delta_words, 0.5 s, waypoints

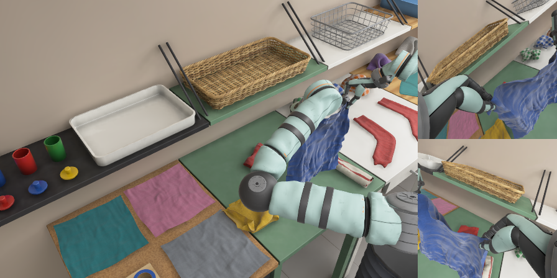R 419 703 981, -37 88 -28, -61 -1 79, 0, tips 11 35 105, 17 40 104, 2 40 105. L 250 686 859, 17 98 10, 53 0 -85, 0, tips 11 -34 105, 17 -40 105, 4 -41 105. Base. Camera 1028, -3 65 76, 100 4 0

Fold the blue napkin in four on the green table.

R right 5 up 7 near 1 tipaway 3 tipright 5t503520491i499487493m501494497 L right 2 down 9 near 2 tipaway 0t504479491i499514493m500506497 B500500500
